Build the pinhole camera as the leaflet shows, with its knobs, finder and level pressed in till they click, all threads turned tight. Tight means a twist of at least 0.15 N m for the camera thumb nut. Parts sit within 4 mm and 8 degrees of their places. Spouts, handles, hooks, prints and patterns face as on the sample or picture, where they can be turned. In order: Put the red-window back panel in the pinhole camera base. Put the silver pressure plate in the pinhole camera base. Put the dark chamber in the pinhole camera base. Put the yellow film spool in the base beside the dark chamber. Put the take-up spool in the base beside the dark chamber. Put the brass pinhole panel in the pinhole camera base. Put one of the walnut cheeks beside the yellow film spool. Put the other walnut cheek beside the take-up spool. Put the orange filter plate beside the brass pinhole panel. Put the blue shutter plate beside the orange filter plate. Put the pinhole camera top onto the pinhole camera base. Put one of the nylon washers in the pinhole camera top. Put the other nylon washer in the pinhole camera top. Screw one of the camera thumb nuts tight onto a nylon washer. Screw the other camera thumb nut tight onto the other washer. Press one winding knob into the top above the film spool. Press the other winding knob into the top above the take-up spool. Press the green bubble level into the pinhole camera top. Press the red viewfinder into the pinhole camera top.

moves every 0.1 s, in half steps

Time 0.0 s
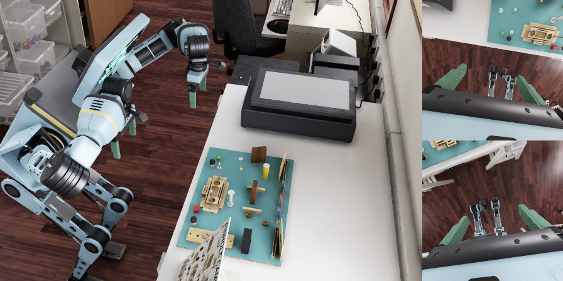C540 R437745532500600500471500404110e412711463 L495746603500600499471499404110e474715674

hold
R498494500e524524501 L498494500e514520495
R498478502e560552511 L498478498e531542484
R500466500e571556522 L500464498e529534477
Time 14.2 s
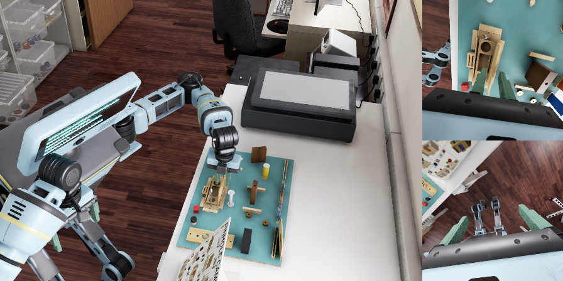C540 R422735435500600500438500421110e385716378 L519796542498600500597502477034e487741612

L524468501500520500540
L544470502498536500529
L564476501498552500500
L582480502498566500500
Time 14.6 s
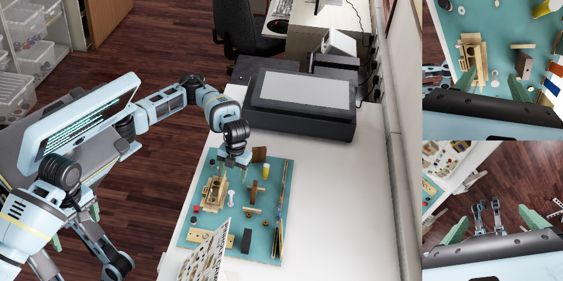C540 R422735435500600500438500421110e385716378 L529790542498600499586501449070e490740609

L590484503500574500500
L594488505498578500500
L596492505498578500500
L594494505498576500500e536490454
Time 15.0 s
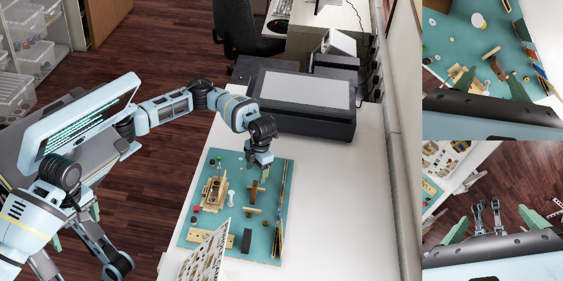C540 R422735435500600500438500421110e385716378 L550787543497600499544500410070e497740601

L586496502498572500500
L578498502500566498500
L568504504500558498500
L560506503500548500500
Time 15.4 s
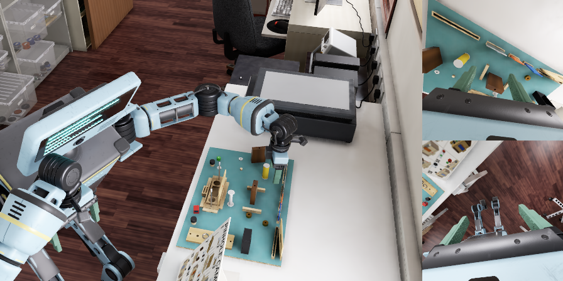C540 R422735435500600500438500421110e385716378 L566787544496600499499499400070e504739590

L548508502500540500500
L538510500500532500500
L526510501500522498500
L514510501500512498500
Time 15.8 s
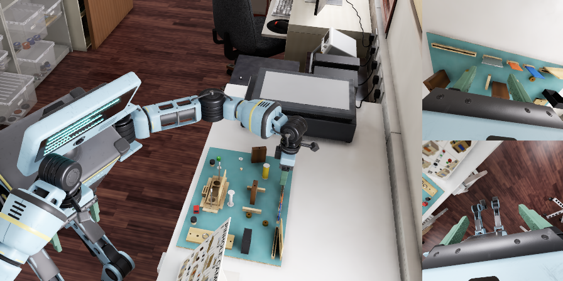C540 R422735435500600500438500421110e385716378 L573789544496600500478499402070e508739582

L506508500
hold
hold
hold
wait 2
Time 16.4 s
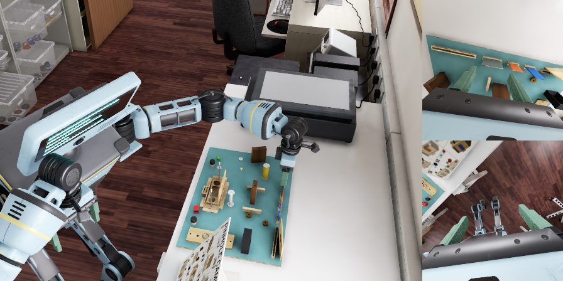C540 R422735435500600500438500421110e385716378 L574790544497600500477499403070e508739582

L500516502
L498532502500498500500
L498538502
L500534500
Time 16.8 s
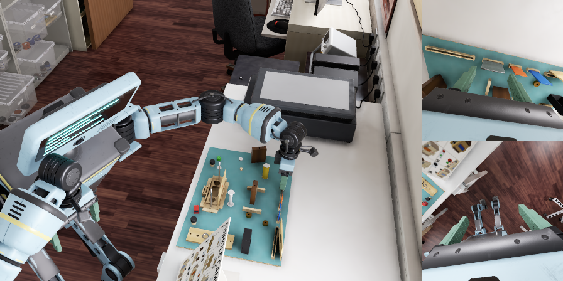C540 R422735435500600500438500421110e385716378 L573795545497600500478499402070e508741582

L500526500
L500518500
L500508500
hold
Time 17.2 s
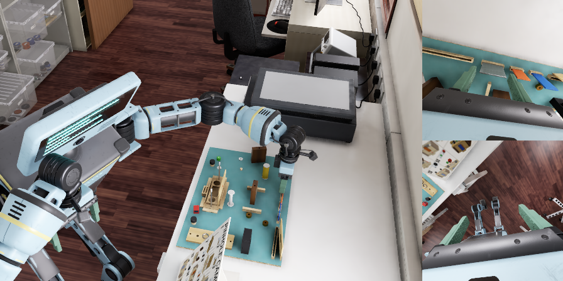C540 R422735435500600500438500421110e385716378 L573800544497600500478499402070e508743582

L500500500500500502478
hold
hold
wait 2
L500500500500500498493
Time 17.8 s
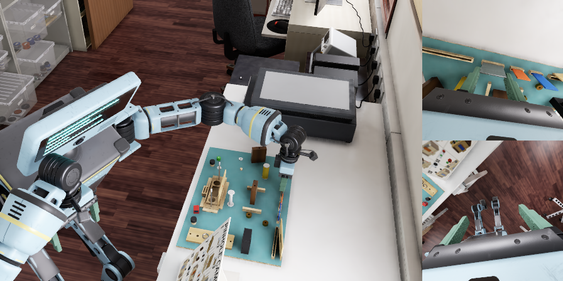C540 R422735435500600500438500421110e385716378 L573800545496600500478499402053e508743582

L500500500500500498504
hold
hold
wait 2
L500486500
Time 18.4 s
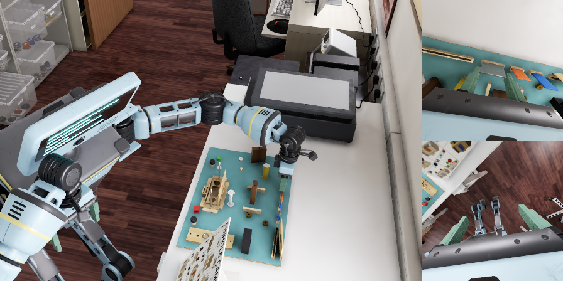C540 R422735435500600500438500421110e385716378 L573799545496600500478499402053e508743582

L500468500
L496450500
L486440499
L462438498
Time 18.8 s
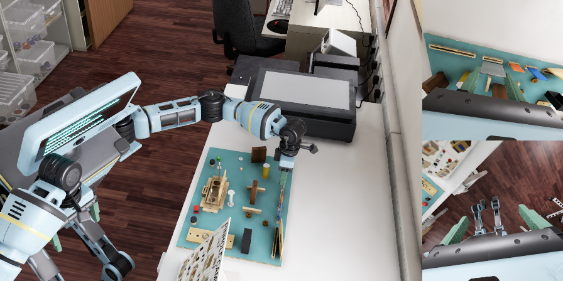C540 R422735435500600500438500421110e385716378 L572790544497600500478499402053e507740583

L438442499
L416450500
L402460499
L396470497
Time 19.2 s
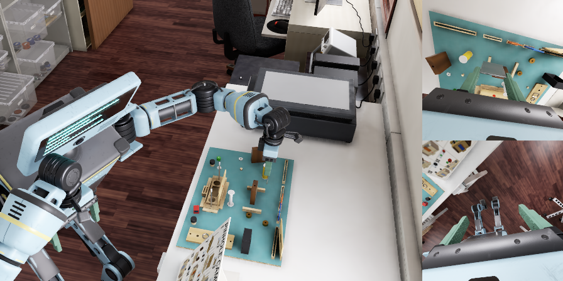C540 R422735435500600500438500421110e385716378 L555779544498600500478500402053e501738595

L394478497
L392484496
L394488499
L398494499500500500500
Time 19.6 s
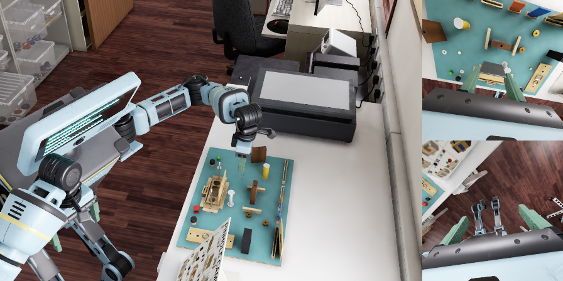C540 R422735435500600500438500421110e385716378 L533775544498600500478500402053e493738606

L406500497
L418508498
L434518499
L458538500
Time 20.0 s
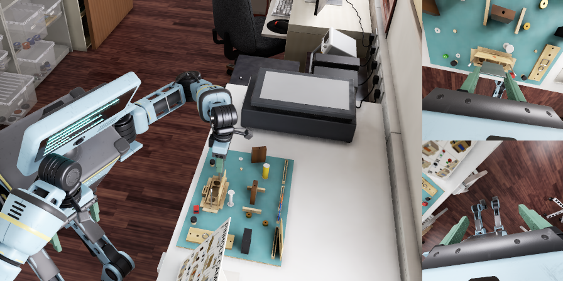C540 R422735435500600500438500421110e385716378 L515776543499600501478500402053e487739612

L480556499
L494564500
L500560498
L504548498
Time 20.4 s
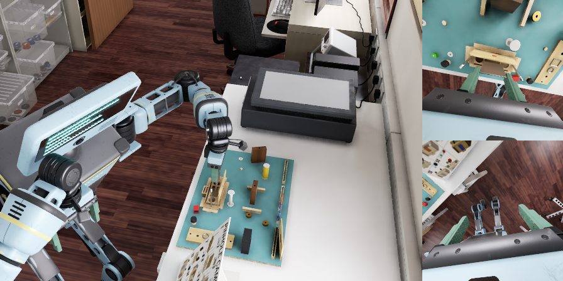C540 R422735435500600500438500421110e385716378 L513789543498600501478500402053e485740614

L508534498
L510518499
L512506497
hold
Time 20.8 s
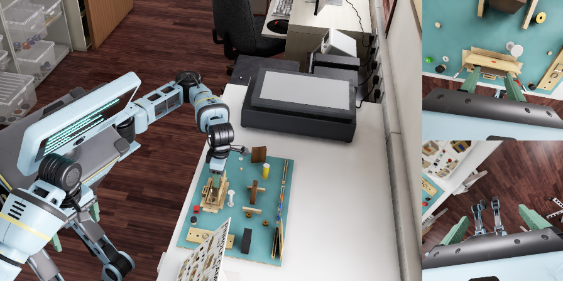C540 R422735435500600500438500421110e385716378 L515794543498600500478500402053e486740613

hold
L500500500
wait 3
L500502500
L500506500
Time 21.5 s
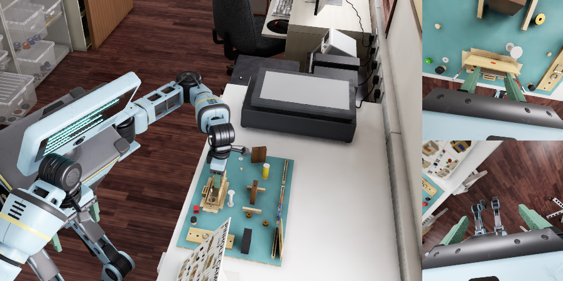C540 R422735435500600500438500421110e385716378 L515794543498600500478500402053e486740613

L500508500
L500508500
L500508500
L500508500
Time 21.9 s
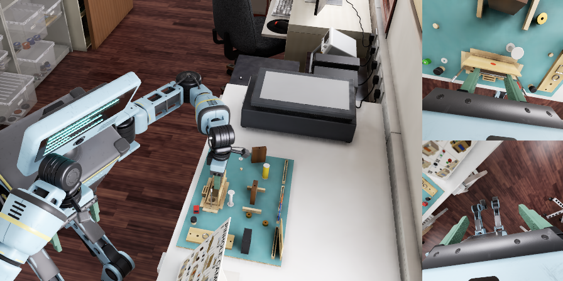C540 R422735435500600500438500421110e385716378 L515796543498600500478500402053e486741613

L500508500
L500510500
L500510500
L500506500
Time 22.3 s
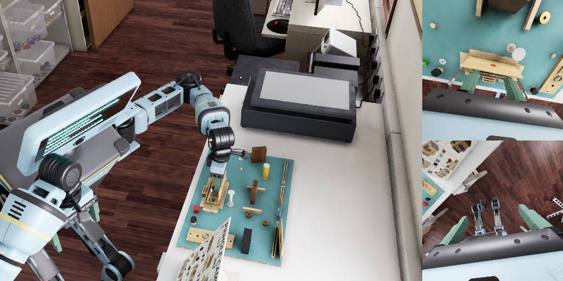C540 R422735435500600500438500421110e385716378 L515798543498600501478500402053e486741613

L500502500
hold
hold
L500502500500502500510
L500502500500500500507
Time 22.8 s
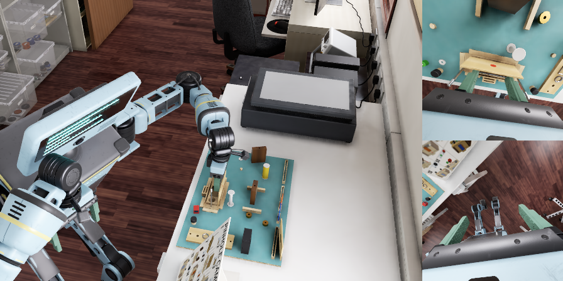C540 R422735435500600500438500421110e385716378 L515798543498600500478500403062e486741613

hold
hold
L500490500
L500470500
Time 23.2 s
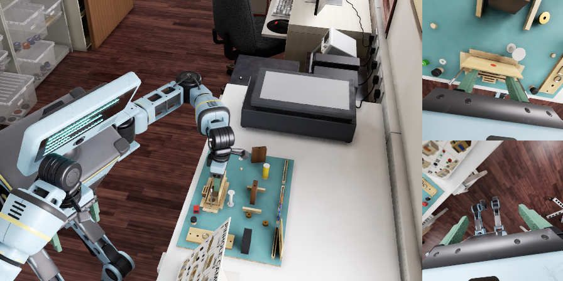C540 R422735435500600500438500421110e385716378 L515797543498600500478500402060e486741613

L502454496
L507444488
L512446471
L519456449500500498500
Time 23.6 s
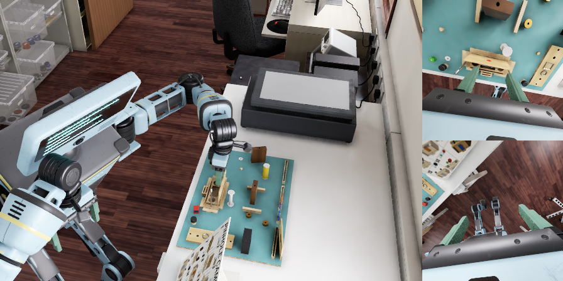C540 R422735435500600500438500421110e385716378 L517785538498600500478500402060e489740610

L528468427500500498508
L535480412
L535490404e563496411
L535498402e555494409
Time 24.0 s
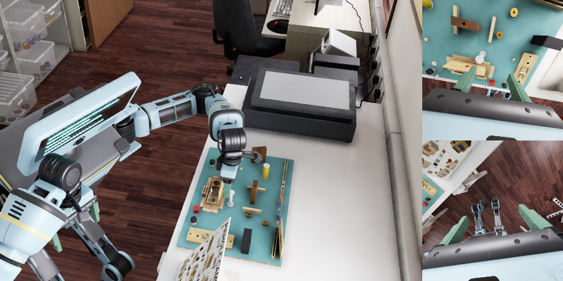C540 R422735435500600500438500421110e385716378 L524781519498600500478500402068e502740594

L537504404
L537510404498500498500
L533512410
L530514417
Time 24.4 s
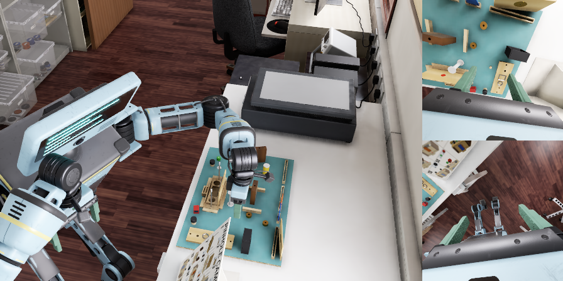C540 R422735435500600500438500421110e385716378 L532783498499600500478499402068e511740574

L528516429500500498500
L523518441
L518518453
L514516463498498498500
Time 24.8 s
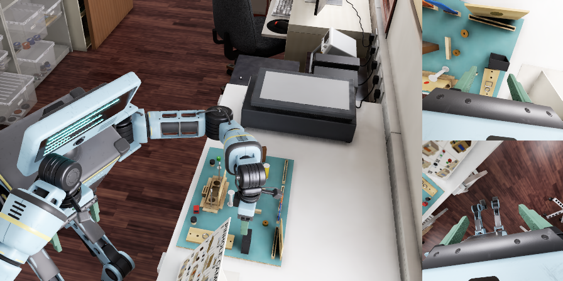C540 R422735435500600500438500421110e385716378 L536787486499600500478500402068e514742560

L509514472
L505514484
L502510494
hold
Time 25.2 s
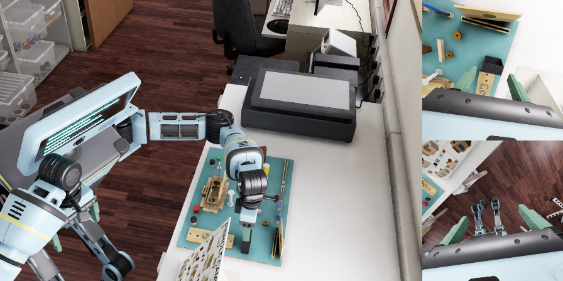C540 R422735435500600500438500421110e385716378 L537789483500600499479499402068e514743556

hold
L500500500
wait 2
L500516500
L500534500e500506502
L500540502
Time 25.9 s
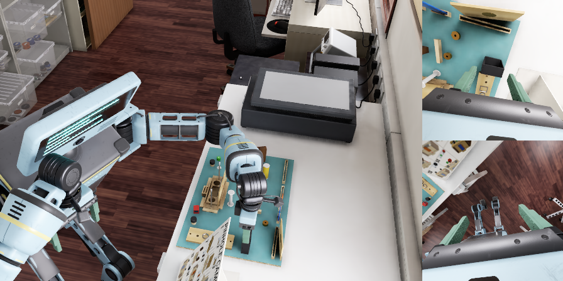C540 R422735435500600500438500421110e385716378 L537793483500600500479499402068e514744557

L500534500
L500528500
L500520500
hold
